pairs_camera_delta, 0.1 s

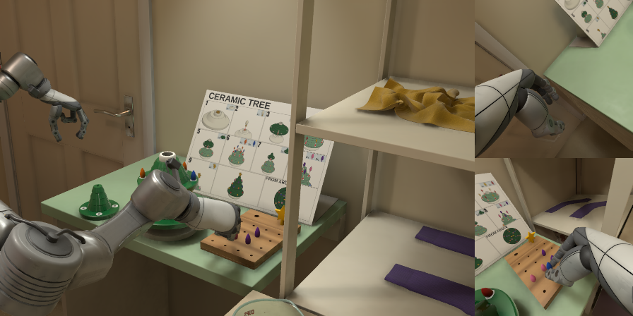R -28 154 1216, 7 44 90, 99 9 -12, 0, tips 17 39 134, 17 63 136, 7 48 73, -11 45 65. L -495 -67 1591, -2 93 36, -82 19 -53, 44, tips 14 -21 134, 25 -81 135, 7 -81 136, -11 -44 71. Base. Camera 655, 2 -93 -36

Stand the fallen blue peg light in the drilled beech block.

R: position x=+0 y=+20 z=+6 rotation rx=+0.0 ry=+0.1 rz=-0.2 grip=-1 thumb thumb_x=+1 thumb_y=+7 thumb_z=-2 index index_x=+1 index_y=-7 index_z=-2 middle middle_x=+0 middle_y=+0 middle_z=+0 ring ring_x=+0 ring_y=+0 ring_z=+0 | L: position x=+0 y=+0 z=+0 rotation rx=+0.1 ry=+0.0 rz=+0.0 thumb thumb_x=+0 thumb_y=+0 thumb_z=+0 index index_x=+0 index_y=+0 index_z=+0 middle middle_x=+0 middle_y=+0 middle_z=+0 ring ring_x=+0 ring_y=+0 ring_z=+0 | base forward=+0 left=+0 turn_left=+0.0
